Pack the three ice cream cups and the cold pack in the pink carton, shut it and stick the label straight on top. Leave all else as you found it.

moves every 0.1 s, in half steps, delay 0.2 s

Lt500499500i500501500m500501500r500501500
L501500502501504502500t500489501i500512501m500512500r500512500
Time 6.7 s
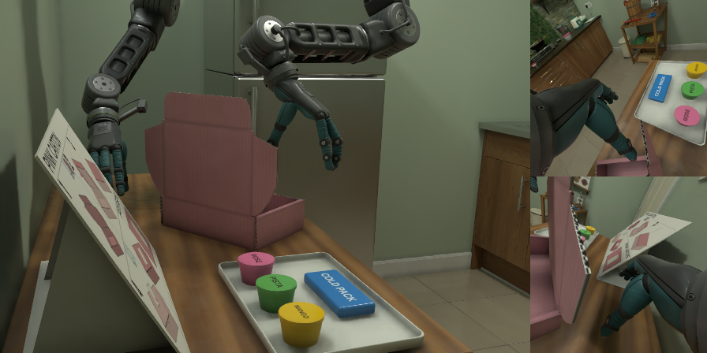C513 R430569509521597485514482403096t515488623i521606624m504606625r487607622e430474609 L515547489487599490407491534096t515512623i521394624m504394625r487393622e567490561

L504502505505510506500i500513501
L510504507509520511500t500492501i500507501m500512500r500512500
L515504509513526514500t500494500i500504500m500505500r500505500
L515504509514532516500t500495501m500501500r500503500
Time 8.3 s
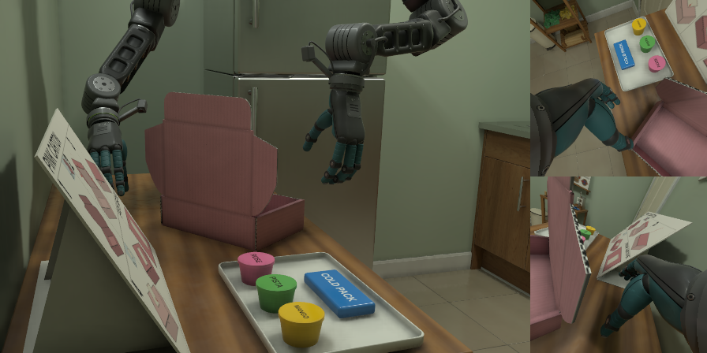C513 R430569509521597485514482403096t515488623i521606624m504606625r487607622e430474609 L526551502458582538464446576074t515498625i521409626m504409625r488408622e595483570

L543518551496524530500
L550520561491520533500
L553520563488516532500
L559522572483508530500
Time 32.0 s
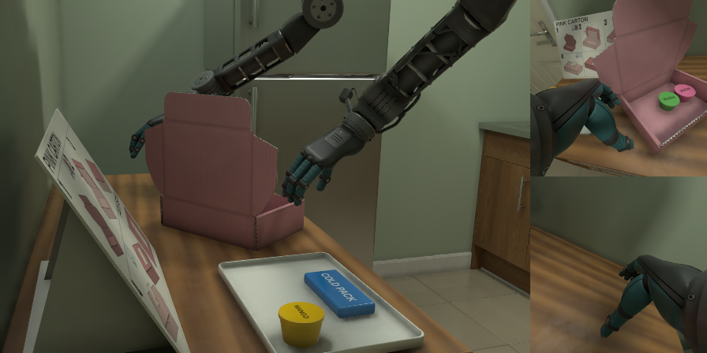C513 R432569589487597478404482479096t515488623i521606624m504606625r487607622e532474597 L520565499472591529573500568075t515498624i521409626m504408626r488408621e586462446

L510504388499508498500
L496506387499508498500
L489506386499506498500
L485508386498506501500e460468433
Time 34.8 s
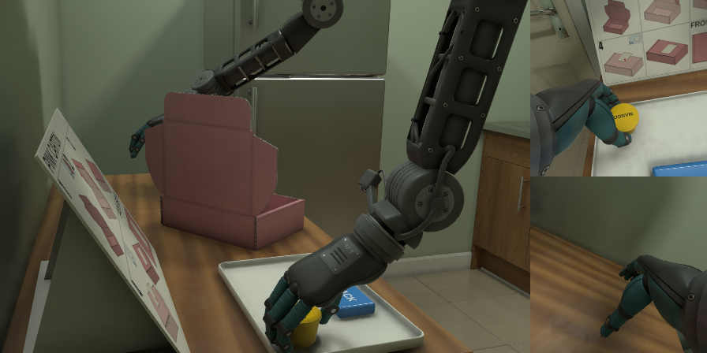C513 R432569589487597479404482479096t515488623i521606624m504606625r487607622e532474597 L512585407481593533586500551054t515488625i521418626m504420626r488420621e562454409

Lt500499500i500501500m500501500
Lt500491500i500503499m500502499
Lt500483499i499507499m500503499
Lt501476497i499512498m500507498
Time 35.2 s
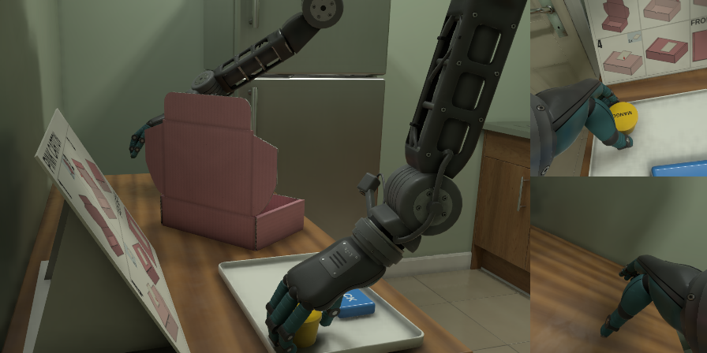C513 R432569589487597478404482479096t515488623i521606624m504606625r487607622e532474597 L512585407481593532586500552055t515494625i521423626m504425626r488425621e562455410

Lt501479497i499513498m500507499r500505500
Lt502480497i500516497m500509499r500508500
L500496500t502480497i500517497
L500476500t502479496
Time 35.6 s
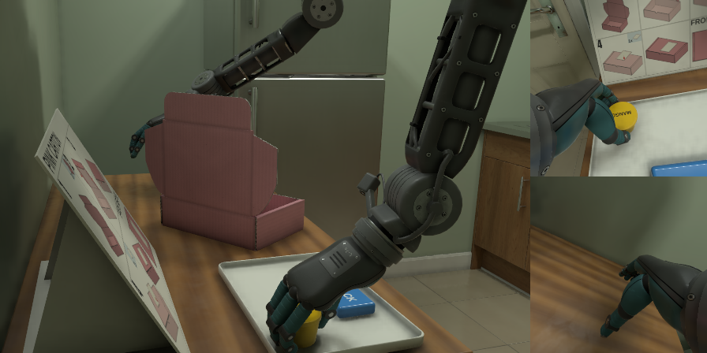C513 R432569589487597478404482479096t515488623i521606624m504606625r487607622e532474597 L512585407481593532586500552044t515485624i521424625m504428625r488428621e562455410

L501452502
L506432513
L511428533
L519444566
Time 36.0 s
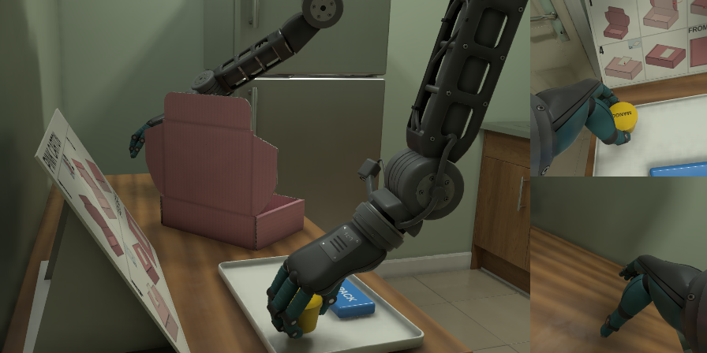C513 R432569589487597478404482479096t515488623i521606624m504606625r487607622e532474597 L512579407481593532586500552043t515486624i521426626m504429625r488434621e563451408

L526466594500498500500e517472499
L530482612e520494510
L530488614500498500500t502480497i499515497
L532490613501498502500
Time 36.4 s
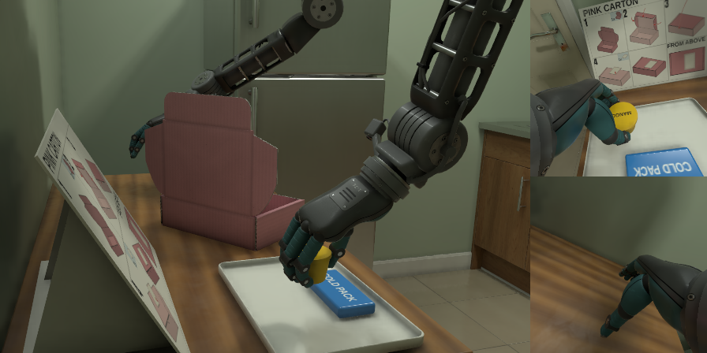C513 R432569589487597478404482479096t515488623i521606624m504606625r487607622e532474597 L516569422481593532585499552043t515486624i521426626m504429625r488434621e566440405

L533490615501496502500
L531488616
L529488615500498500500t502481497i499514497m500506498e528524536
L526486614500498500500e522526534
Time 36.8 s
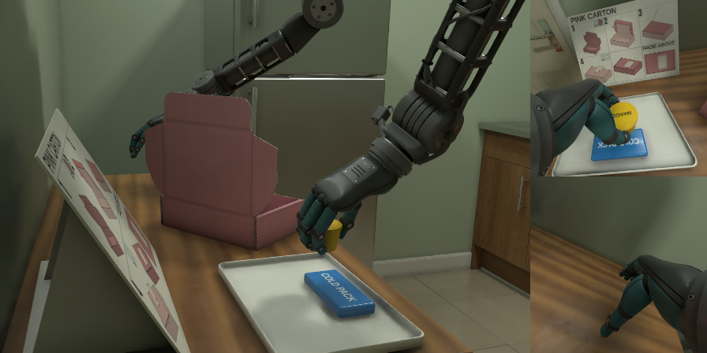C513 R432569589487597478404482479096t515488623i521606624m504606625r487607622e532474597 L522567445480593531584500554043t515486624i521426626m504429625r488434621e572442410

L521482613502496499500e525526539
L518478615e528524547
L511476614e520530544
L501470612501498502500e518530544
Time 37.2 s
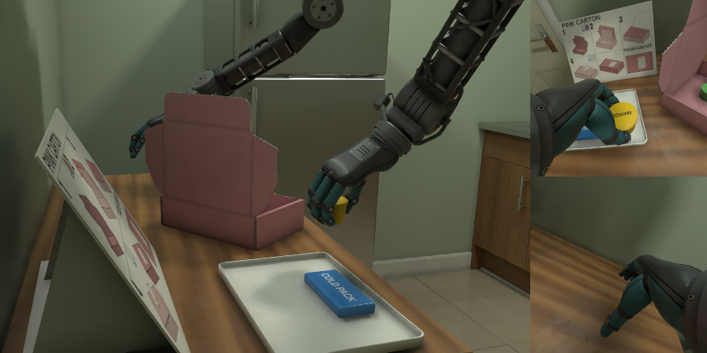C513 R432569589487597478404482479096t515488623i521606624m504606625r487607622e532474597 L527564468479593531583500556043t515486624i521426626m503430625r488434621e578446417

L488466609e522530552
L467474605500498500500e521536565
L444488598500498500500e514548573
L420504585500496500500
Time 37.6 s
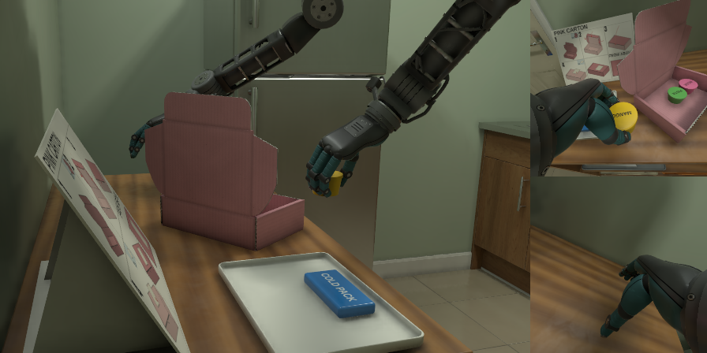C513 R432569589487597478404482479096t515488623i521606624m504606625r487607622e532474597 L527558491479593531582500557043t515486624i521426626m503430625r488434621e583452427

L414516575
L406526563502498499500
L406530554500498500500
L422528540500498500500
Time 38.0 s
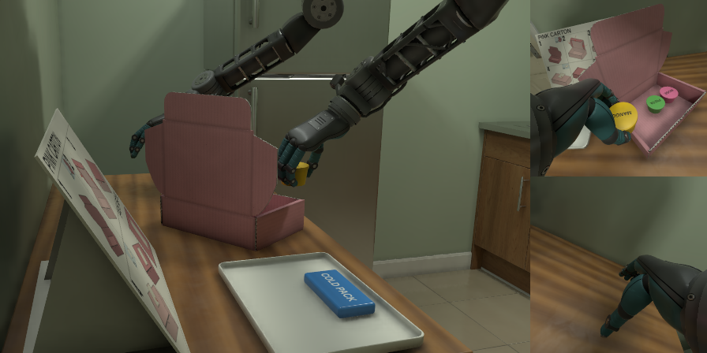C513 R432569589487597479404482479096t515488623i521606624m504606625r487607622e532474597 L511559508478593530581500559043t515486624i521426626m503430625r488434621e584463443

L444520530
L471512513t500481497m501506498
hold
Lt500487498i500511498m501504498
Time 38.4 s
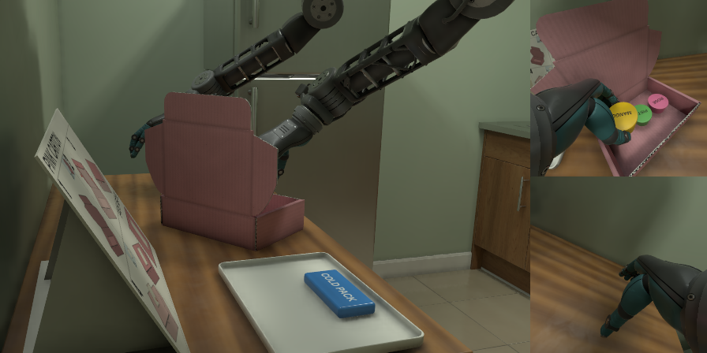C513 R432569589487597479404482479096t515488623i521606624m504606625r487607622e532474597 L497564516478593530580500560043t515486624i521426626m503430625r488434621e579474456

hold
L500502500t501485498
L497522499t501481498i499513498m500505499
L496544495t501478497i499514497m500506499
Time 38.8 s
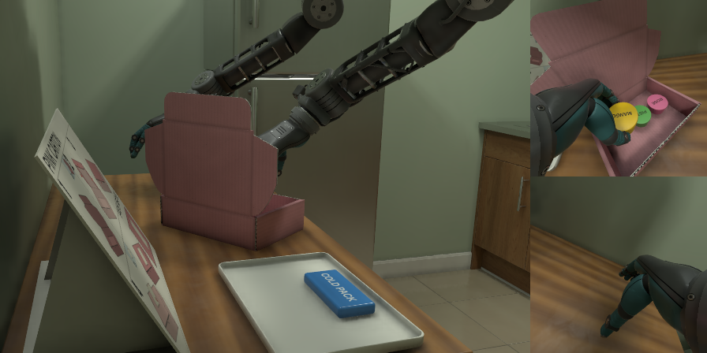C513 R432569589487597478404482479096t515488623i521606624m504606625r487607622e532474597 L496565516478593530580500560044t515487624i521426625m504430625r488434621e578475456

L495562494
L497568493t502478496
L497562493t502479497
L496550495t502485498i500511498m501505498
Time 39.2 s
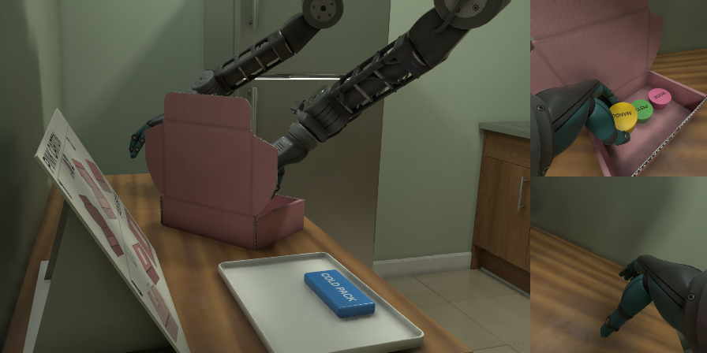C513 R432569589487597478404482479096t515488623i521606624m504606625r487607622e532474597 L496574515478593530580500560043t514486624i521426626m504429625r488434621e575478458

L498542496t501495500i500504500m500502500
L498536496t500501500i500499500m500499500r500499500
L498522496t500503500i500497500m500496500r500496500
Lt500505500i500495500m500495500r500494500
